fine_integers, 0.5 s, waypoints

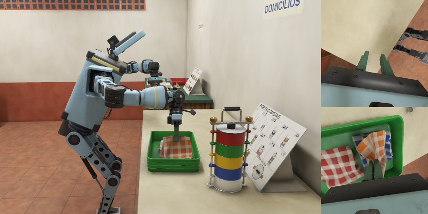R 451 -567 108, -4 -37 -93, -9 -92 37, 3. L 413 242 185, 7 -25 -96, -96 -27 -1, 33. Base. Camera 264 -1730 580, 9 96 -25, 100 -9 0
45092,-56723,10827,27611,-1396,-288,346,41333,24223,18479,23615,-17981,3201,3317,0,0,0

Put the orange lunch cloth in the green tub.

45370,-53736,8327,27206,-1369,-333,517,41413,24189,18376,23614,-17979,3202,3318,-6,11,0
